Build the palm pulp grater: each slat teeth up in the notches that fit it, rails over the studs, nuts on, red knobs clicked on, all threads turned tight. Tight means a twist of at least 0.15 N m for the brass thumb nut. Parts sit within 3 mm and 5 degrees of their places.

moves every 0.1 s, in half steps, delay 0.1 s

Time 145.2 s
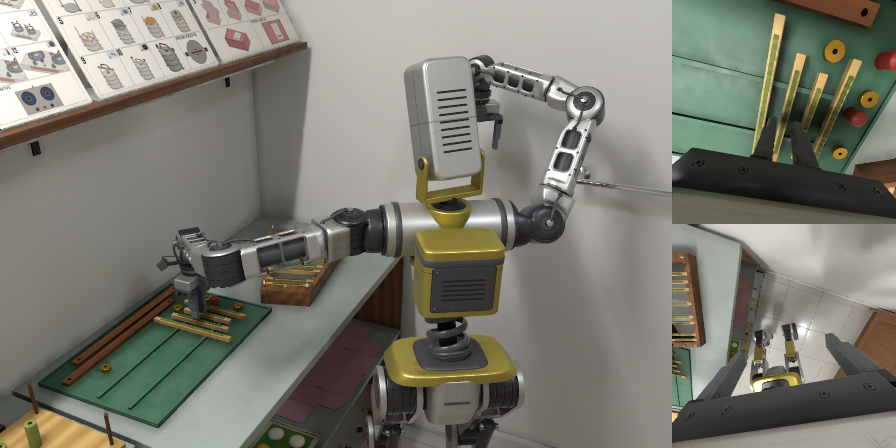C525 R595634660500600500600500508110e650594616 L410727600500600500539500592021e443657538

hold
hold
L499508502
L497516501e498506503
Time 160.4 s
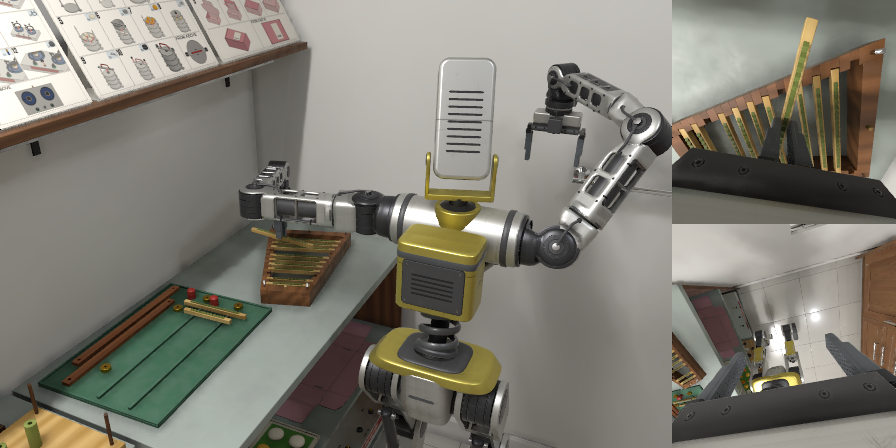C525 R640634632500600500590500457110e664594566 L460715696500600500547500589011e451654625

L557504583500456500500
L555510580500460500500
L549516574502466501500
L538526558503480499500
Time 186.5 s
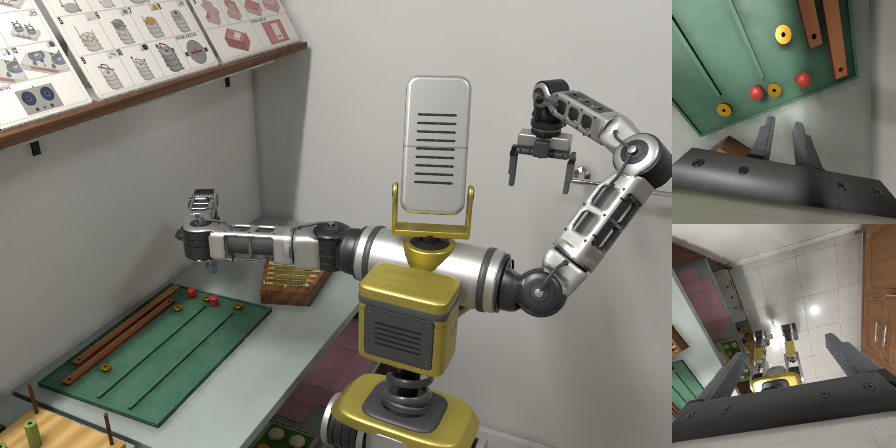C525 R618634587500600500590500456110e642594520 L409716638497600505444494582026e426655566

L416500431501468503500
L416500431501470503500
L416500431501470503500
L417500432502472501500e500506472
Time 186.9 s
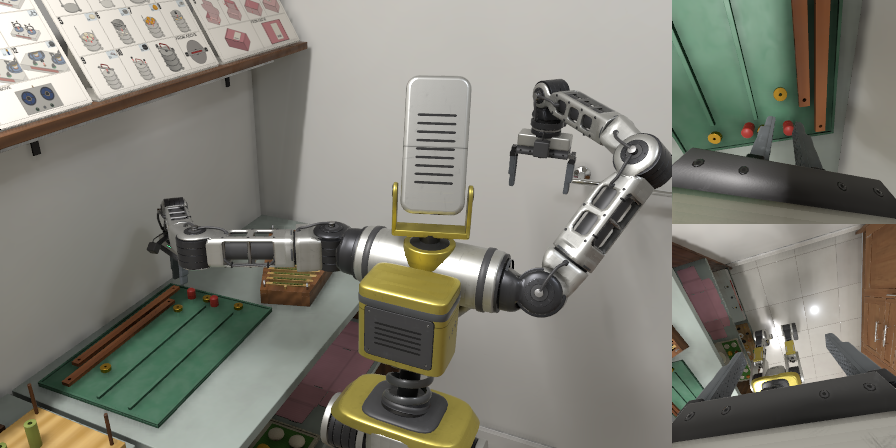C525 R618634587500600500590500456110e642594520 L388716621494600505424492564026e425655554

L416500434502474501500e500508484
L416502434501474503500e501506491
L419508433501476503500
L422520435501480503500
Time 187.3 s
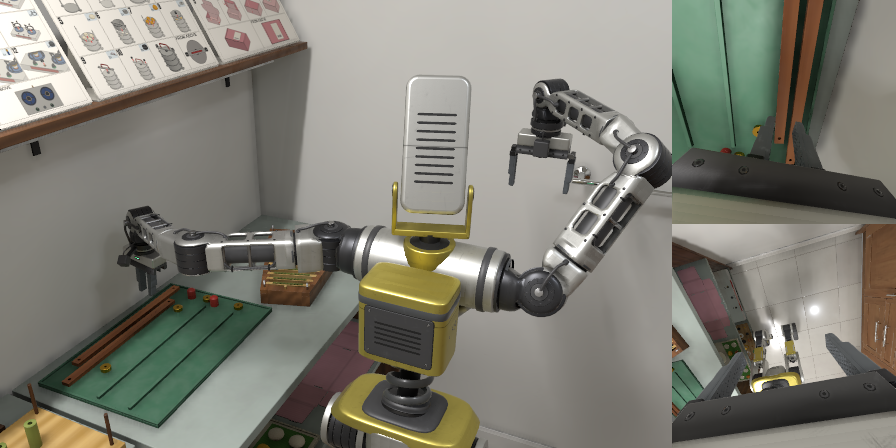C525 R618634587500600500590500456110e642594520 L370716606492600505413491548026e425657552

L432532445501484503500
L453544462499488502500
L473544479499494502500
L488534493
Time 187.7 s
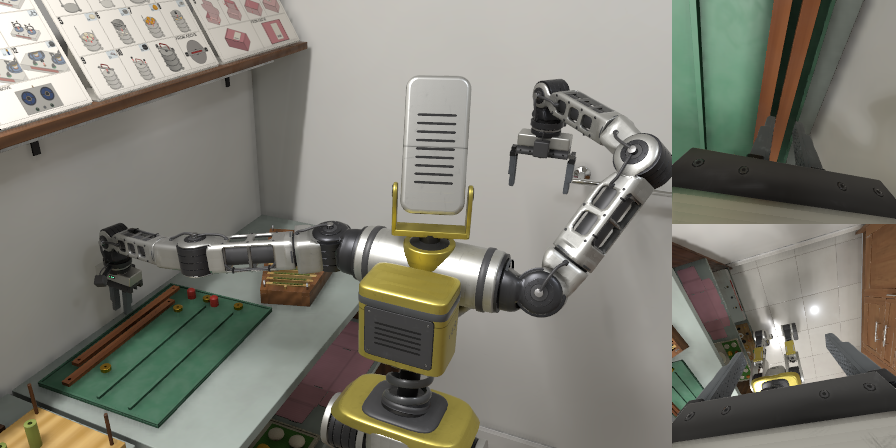C525 R618634587500600500590500456110e642594520 L359724597491600504409490540026e425660556

L497520498
L500508500
hold
hold
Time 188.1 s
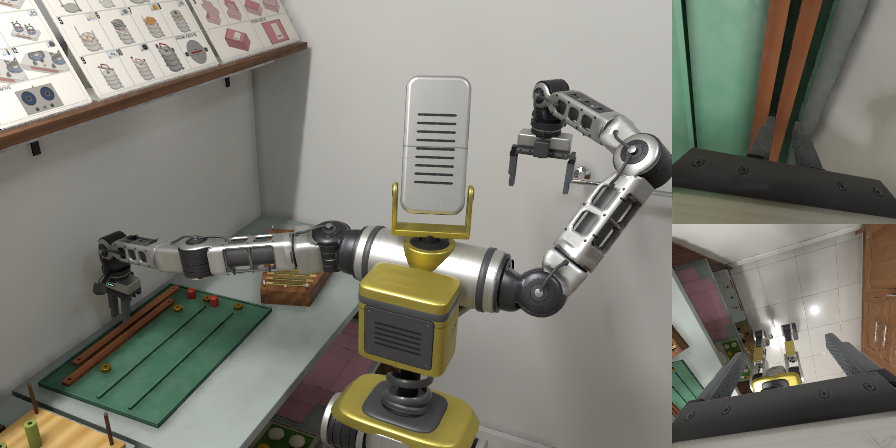C525 R618634587500600500590500456110e642594520 L359727597490599504409489540026e425662558

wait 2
L500490500
L501476498499500497500
L504454489497500493500
L511444478496500491500
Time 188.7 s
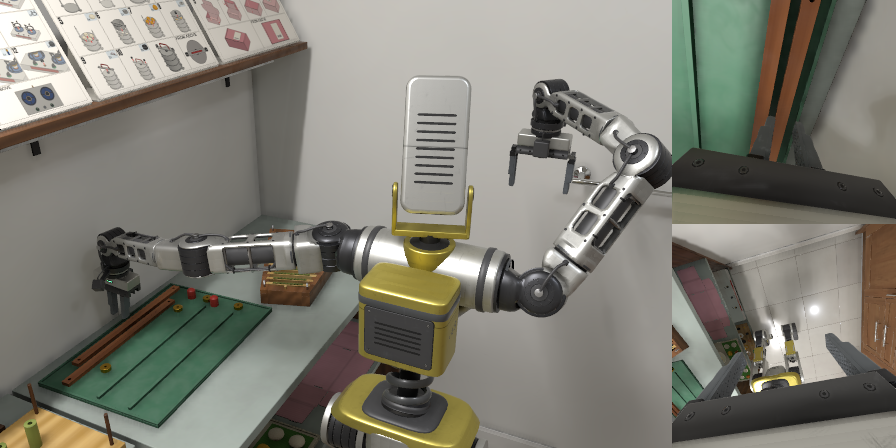C525 R618634587500600500590500456110e642594520 L359724596492600504409491540026e425661558

L518470457496498491500
L522508443495498490500
L515538455496500491500
L509548482
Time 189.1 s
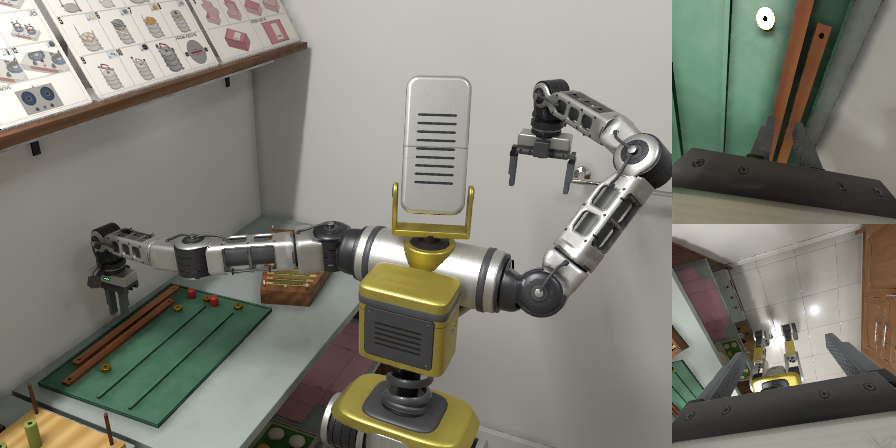C525 R618634587500600500590500456110e642594520 L362720587499600500408499540026e425658551

L502538497
L501524498
hold
hold
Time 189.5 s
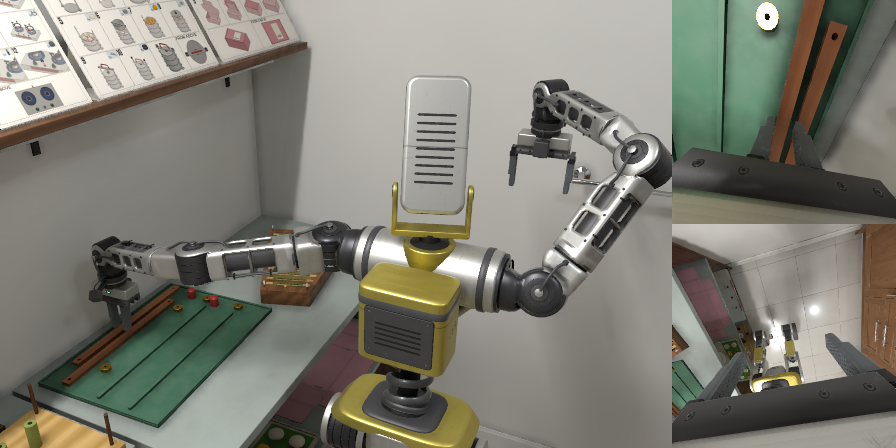C525 R618634587500600500590500456110e642594520 L363727586500600500408500540026e425662551

L500500500
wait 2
L499510502
L496520502
L496530502
L499534502
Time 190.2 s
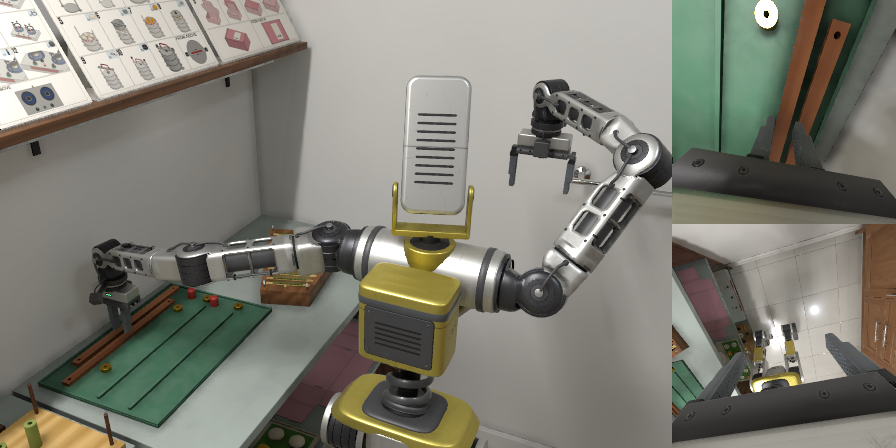C525 R618634587500600500590500456110e642594520 L363730586500600500408500540026e426664553

L500528500
L500520500
L500510500
hold
